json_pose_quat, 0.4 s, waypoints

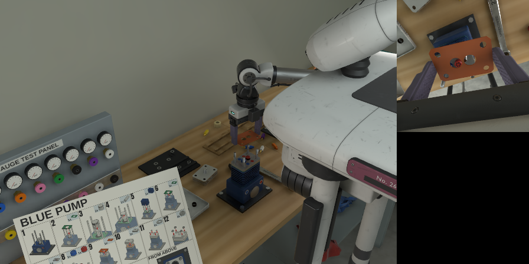R 544 -109 1030, 0 -1 -100, -14 -99 1, 85. Base. Camera -176 713 1751, 64 -55 -54, -67 -74 -3
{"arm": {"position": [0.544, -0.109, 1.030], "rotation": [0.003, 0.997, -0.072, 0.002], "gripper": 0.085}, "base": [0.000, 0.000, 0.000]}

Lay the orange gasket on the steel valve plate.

{"arm": {"position": [0.515, -0.079, 1.021], "rotation": [-0.001, 1.000, 0.003, -0.001], "gripper": 0.081}}
